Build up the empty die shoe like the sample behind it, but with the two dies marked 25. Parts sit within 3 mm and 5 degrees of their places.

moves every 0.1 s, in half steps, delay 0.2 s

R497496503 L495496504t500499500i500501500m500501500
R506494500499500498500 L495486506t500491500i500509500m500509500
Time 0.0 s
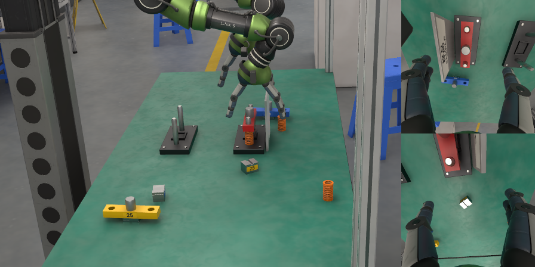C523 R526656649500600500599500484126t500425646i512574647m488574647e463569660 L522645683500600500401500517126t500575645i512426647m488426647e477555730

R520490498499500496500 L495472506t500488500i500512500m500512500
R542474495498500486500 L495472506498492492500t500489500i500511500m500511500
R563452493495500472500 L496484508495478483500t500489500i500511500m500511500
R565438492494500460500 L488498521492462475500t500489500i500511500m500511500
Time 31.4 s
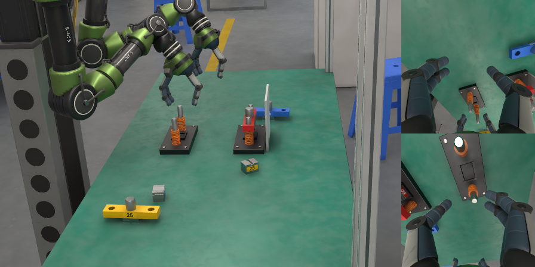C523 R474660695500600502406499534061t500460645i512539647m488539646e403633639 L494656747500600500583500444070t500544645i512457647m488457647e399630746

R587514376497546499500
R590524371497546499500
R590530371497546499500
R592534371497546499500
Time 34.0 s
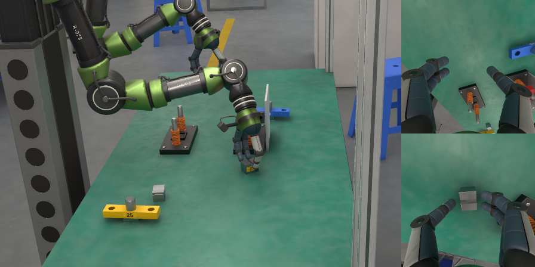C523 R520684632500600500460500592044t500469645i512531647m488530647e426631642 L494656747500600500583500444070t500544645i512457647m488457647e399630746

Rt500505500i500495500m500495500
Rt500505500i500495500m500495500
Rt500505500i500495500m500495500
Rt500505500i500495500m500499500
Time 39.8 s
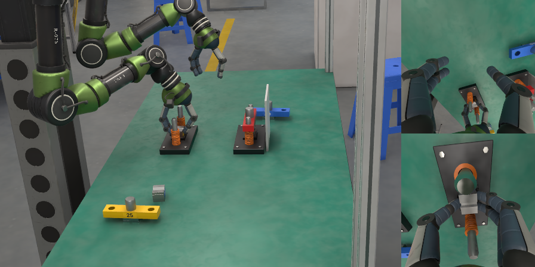C523 R469681687497600501401497514024t500480644i512522647m488522646e393632628 L494656747500600500583500444070t500544645i512457647m488457647e399630746

Rt500501500i500499500m500499500
Rt500498500i500501500m500501500
Rt500497500i500502500m500502500
Rt500496500i500503500m500503500
R498502501i500503500m500503500
Ri500503500
Rt500498501m500502500
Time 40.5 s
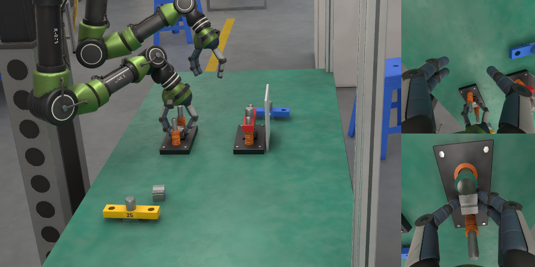C523 R469681687497600501401497514031t500476645i512525647m488525647e393632628 L494656747500600500583500444070t500544645i512457647m488457647e399630746

R497490499t500491501i500507500m500507500
R497474499t500490501i500508500m500509500
R499446496500508500500
R500416492500522500500t500496500
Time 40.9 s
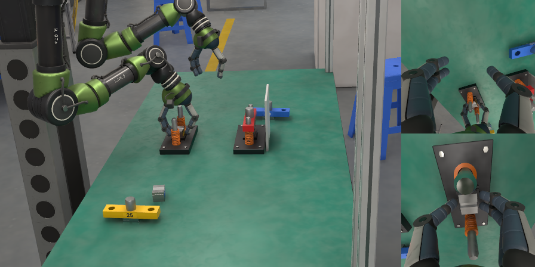C523 R469681687497600501401497514042t500470646i512529647m488529647e393632628 L494656747500600500583500444070t500544645i512457647m488457647e399630746

R498396473500540500500
R494390447498556501500
R490406413498568501500t500499500
R483434379496572501500
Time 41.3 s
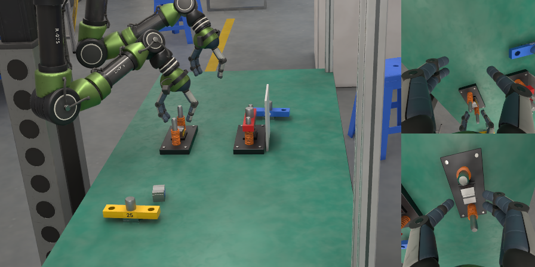C523 R469667685497600502404497528053t500465646i512534647m488535647e394632629 L494656747500600500583500444070t500544645i512457647m488457647e399630746

R478462354497572503500
R473482341497572503500
R469496334497570503500
R468506330497568503500
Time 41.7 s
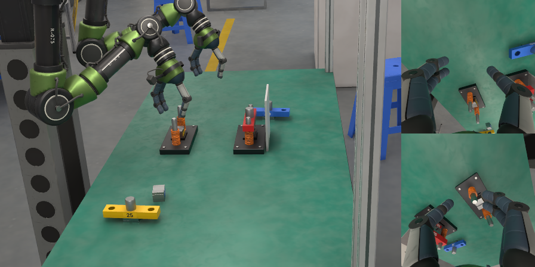C523 R467657665497600502423496563053t500464646i512534647m488535647e390631629 L494656747500600500583500444070t500544645i512457647m488457647e399630746

R466510330495568504500
R465512333495566506500
R463514334495566506500
R463516335497564503500
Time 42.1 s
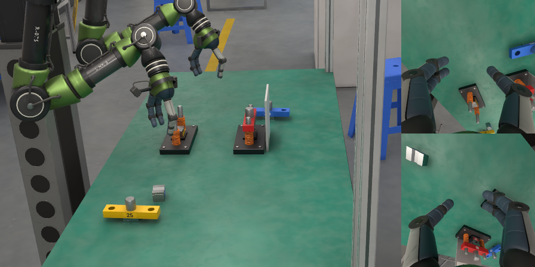C523 R462657637496600503453495588053t500464646i512534647m488535647e377629633 L494656747500600500583500444070t500544645i512457647m488457647e399630746

R459520335495564504500
R455520334494564502500
R444524335493564498500
R439526337490564495500
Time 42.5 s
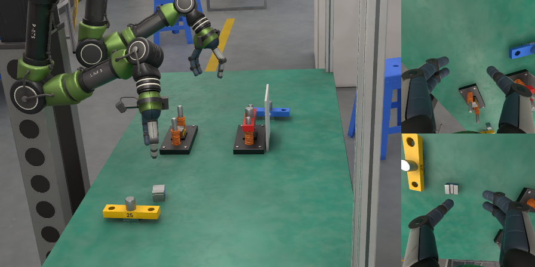C523 R456660610495600505489495599053t500464646i512534647m488535647e376629647 L494656747500600500583500444070t500544645i512457647m488457647e399630746

R438524356490558495500
R447520383491546497500
R463514421493532498500
R478508457
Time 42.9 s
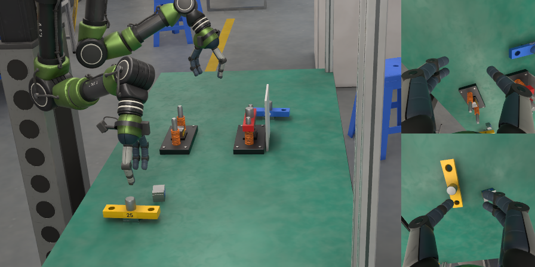C523 R446664584499600503524497597054t500464646i512534647m488535647e387631654 L494656747500600500583500444070t500544645i512457647m488457647e399630746

R490504482496508499500
hold
hold
hold
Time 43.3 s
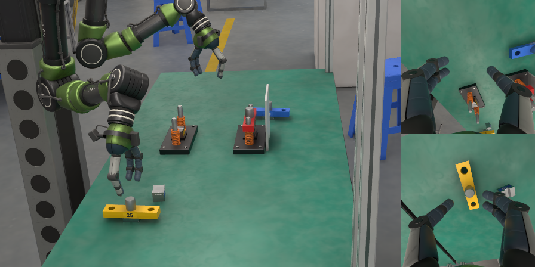C523 R443665576500600501534499594054t500464646i512534647m488535647e392631654 L494656747500600500583500444070t500544645i512457647m488457647e399630746

hold
hold
hold
R500500500
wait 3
R498518501t500505500i500495500m500495500
R498538501
R499558503t500505500i500495500m500495500
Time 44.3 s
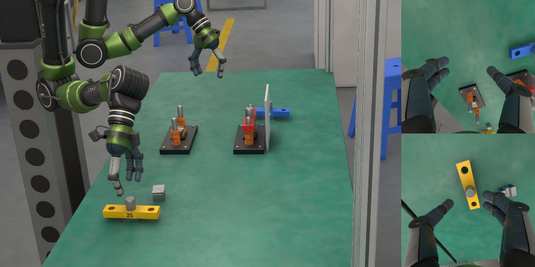C523 R443665576500600500534500594053t500464646i512534647m488535647e392631654 L494656747500600500583500444070t500544645i512457647m488457647e399630746

R499564503t500506500i500494500m500495500
R499556503t500506500i500494500m500495500
R498542501t500506500i500494500m500495500
Rt500506500i500494500m500495500
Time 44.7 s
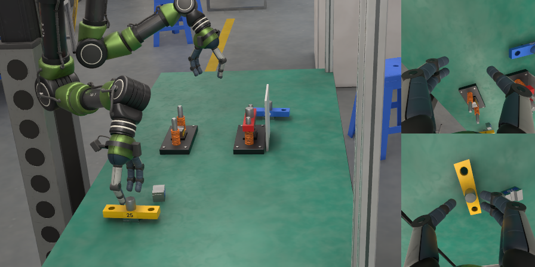C523 R443673576500600500534500594042t500470646i512529647m488530647e391631655 L494656747500600500583500444070t500544645i512457647m488457647e399630746

R498510501t500506500i500494500m500495500
Rt500506500i500494500m500495500
Rt500506500i500494500m500495500
R500500500t500506500i500497500m500495500
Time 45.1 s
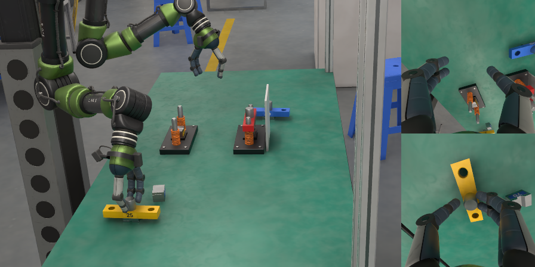C523 R443679576500600500534500594028t500477646i512521647m488524647e390631655 L494656747500600500583500444070t500544645i512457647m488457647e399630746

Rt500506500i500499500m500495500
Rt500506500i500500499m500500499
Rt500510495i500489496m500492497
Rt500519490i500481493m500484494
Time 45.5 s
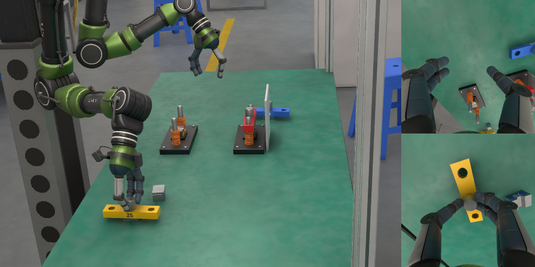C523 R443679577500600500534500594018t500484646i512519647m488519647e390631655 L494656747500600500583500444070t500544645i512457647m488457647e399630746

Rt500519489i500480492m500482493
Ri500481493m500483494
Rt500519491m500484494
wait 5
R500496500
hold
hold
R498480501
R502464506500496500500
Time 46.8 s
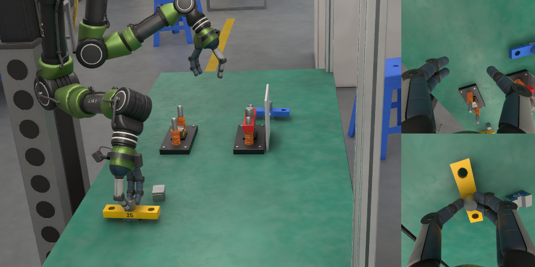C523 R443679576500600500534500594014t500486645i512517647m488517646e390631655 L494656747500600500583500444070t500544645i512457647m488457647e399630746

R516440531501480502500t500520490i500481492m500484494
R532426563504460505500t500523488i500478491m500481492
R547420598504448507500t500525487i500476490m500479492
R555426621506444505500t500526486i500475489m500478491
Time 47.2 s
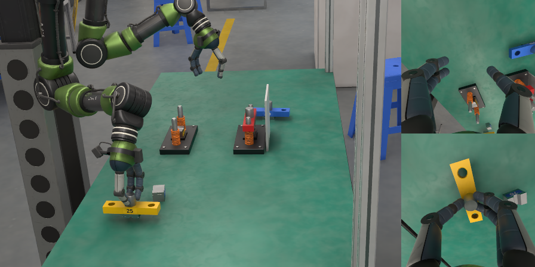C523 R444675578500600500531500595014t500486645i512517647m488517646e389631655 L494656747500600500583500444070t500544645i512457647m488457647e399630746

R555436638505446503500
R552444645504446501500
R543450650504446499500
R535454653503446497500
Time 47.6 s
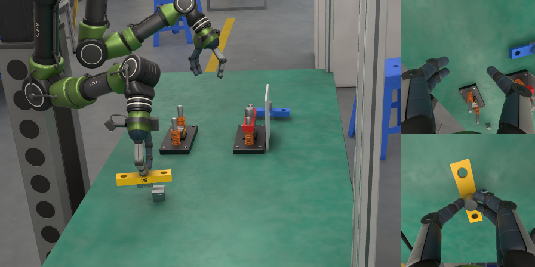C523 R454662599496600501497499600014t500486645i512517647m488517646e380629650 L494656747500600500583500444070t500544645i512457647m488457647e399630746

R530458656503446495500
R525460655503446495500
R522462659503446495500
R522464659503444497500
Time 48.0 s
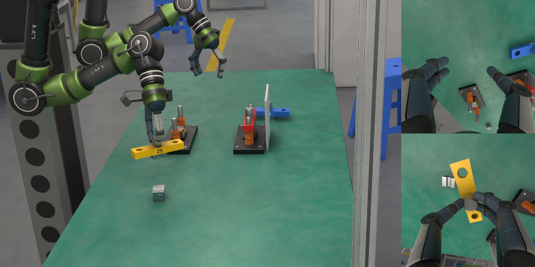C523 R461655624497600500467499594014t500486645i512517647m488517646e376629638 L494656747500600500583500444070t500544645i512457647m488457647e399630746

R521466661503444497500
R521468661504444499500
R518474660504444499500
R517480656504442499500
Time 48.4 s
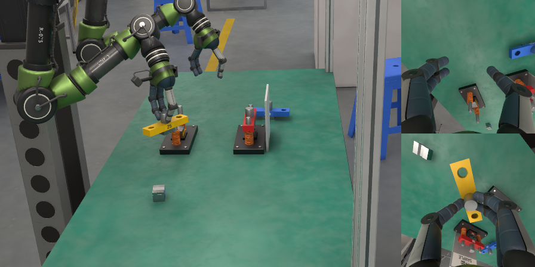C523 R464650646499600499442500581014t500486645i512517647m488517646e382630631 L494656747500600500583500444070t500544645i512457647m488457647e399630746

R517494648502438499500
R515508636502436499500
R511518603502444499500
R507520569502454499500
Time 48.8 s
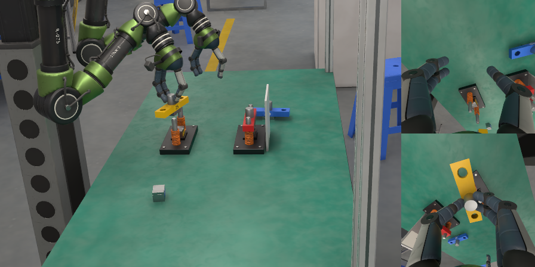C523 R468648675500600499416500554014t500486645i512517647m488517646e398633634 L494656747500600500583500444070t500544645i512457647m488457647e399630746

R503514537502472499500
hold
hold
R498496501
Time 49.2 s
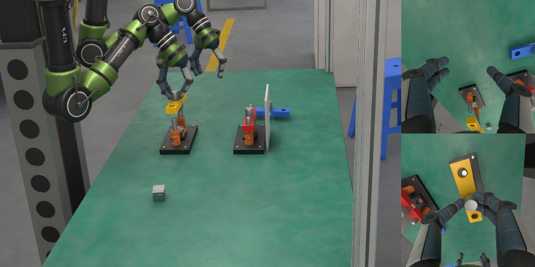C523 R470652687500600499405500532014t500486645i512517647m488517646e400633635 L494656747500600500583500444070t500544645i512457647m488457647e399630746

hold
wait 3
R496496499
hold
hold
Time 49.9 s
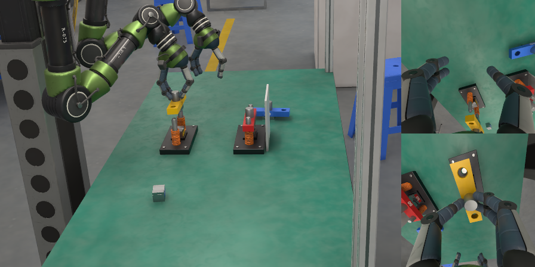C523 R470652687500600500405500531014t500486645i512517647m488517646e400633635 L494656747500600500583500444070t500544645i512457647m488457647e399630746

hold
R498506501502498506500
R500518500503496510500
R500522500501496510500
R499520498
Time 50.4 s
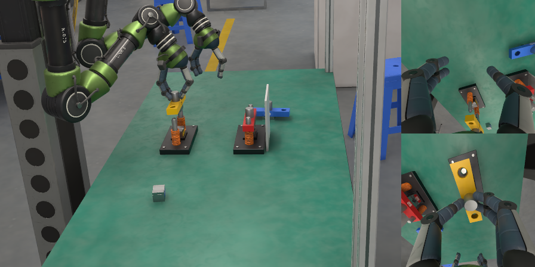C523 R470652687500600500405500531014t500486645i512517647m488517646e400633635 L494656747500600500583500444070t500544645i512457647m488457647e399630746

R498516501
R497516499
R497520499
R497526499
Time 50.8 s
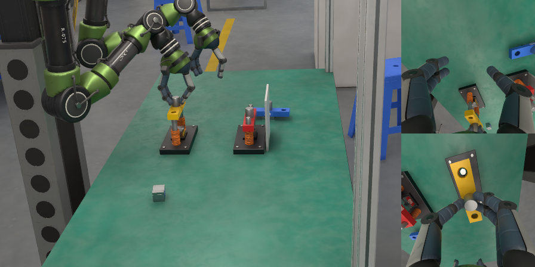C523 R470657687495600500404495529014t500486645i512517647m488517646e399633635 L494656747500600500583500444070t500544645i512457647m488457647e399630746

R497530499
R497530499
R498524501
R498516501
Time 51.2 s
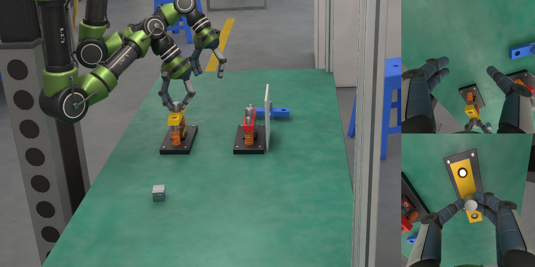C523 R470662687495600500404495529014t500486645i512517647m488517646e398633633 L494656747500600500583500444070t500544645i512457647m488457647e399630746

R498508501
R497502499
hold
hold
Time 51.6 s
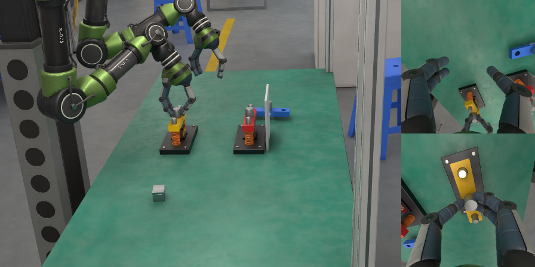C523 R470666687495600500404495529014t500486645i512517647m488517646e397633633 L494656747500600500583500444070t500544645i512457647m488457647e399630746

R498496501
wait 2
R498500501t500513494i500487495m500489496
R498502501t500499500i500499500m500499500
Rt500499500i500501500m500501500
Rt500498500i500503500m500503500
Rt500497500i500504500m500504500
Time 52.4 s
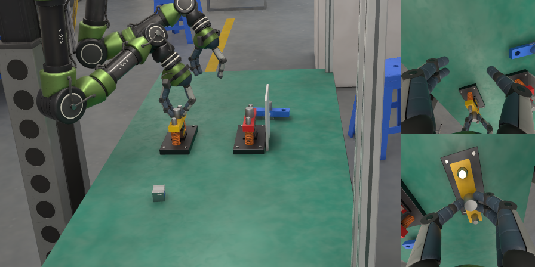C523 R470666687495600501404495529017t500484645i512518647m488518647e397633633 L494656747500600500583500444070t500544645i512457647m488457647e399630746

Rt500494500i500505500m500506500
R497500499t500493500m500504500
Rt500495500i500502499m500501500
R497492499t500492500i500506499m500506500
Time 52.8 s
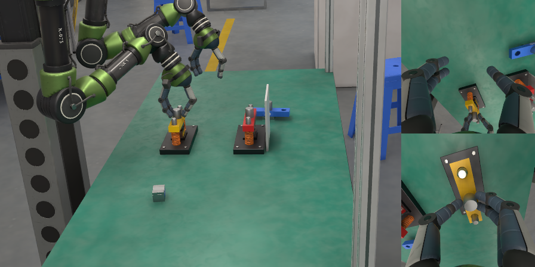C523 R470666687495600501404495529024t500481645i512522647m488522647e397633633 L494656747500600500583500444070t500544645i512457647m488457647e399630746

R497478499t500485501i500514500m500514500
R501458496t500481500i500519500m500519500
R503438489
R512428465501500496500t500492500
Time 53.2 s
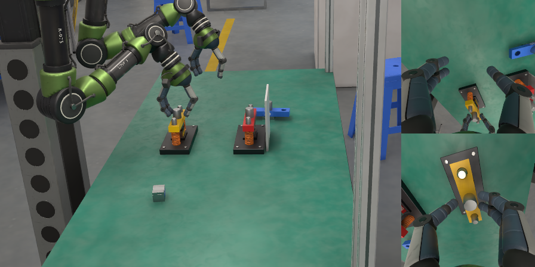C523 R470665687495600501404495529047t500467646i512532647m488531647e398633633 L494656747500600500583500444070t500544645i512457647m488457647e399630746

R524428430500500494500i500503500
R534434399500500494500
R540440379498500494500
R539448383
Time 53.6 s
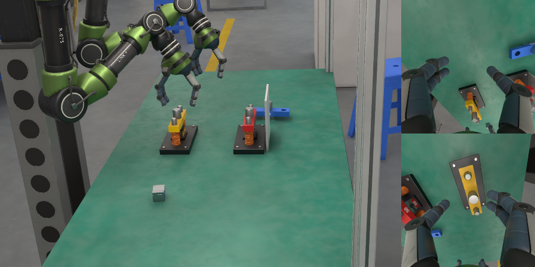C523 R472653680497600501404497529070t500456646i512543647m488543647e396633634 L494656747500600500583500444070t500544645i512457647m488457647e399630746

R530460403
R520474435497500497500
R510486465
hold
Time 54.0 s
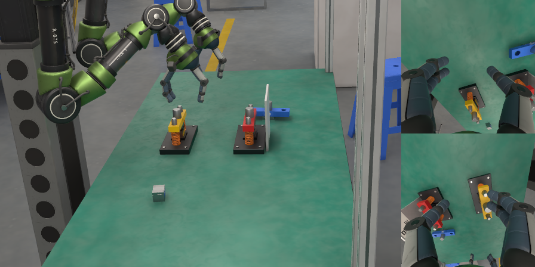C523 R478646663499600501404499529070t500456646i512543647m488543647e394633635 L494656747500600500583500444070t500544645i512457647m488457647e399630746

hold
hold
hold
hold
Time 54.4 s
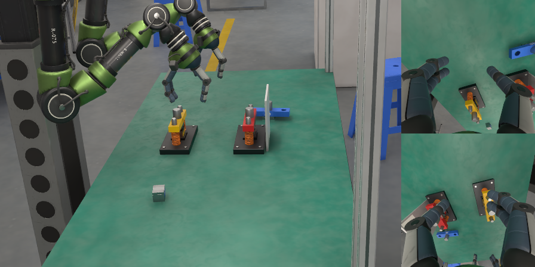C523 R480644659500600500404500529070t500456646i512543647m488543647e394633636 L494656747500600500583500444070t500544645i512457647m488457647e399630746

hold
hold
hold
hold
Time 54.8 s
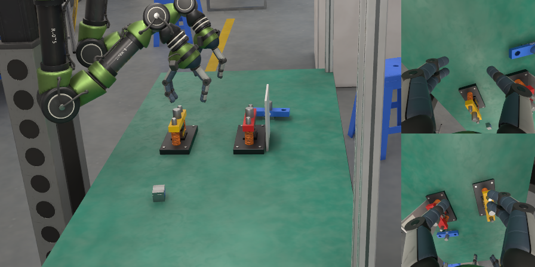C523 R480644659500600500404500529070t500456646i512543647m488543647e394633636 L494656747500600500583500444070t500544645i512457647m488457647e399630746

hold
hold
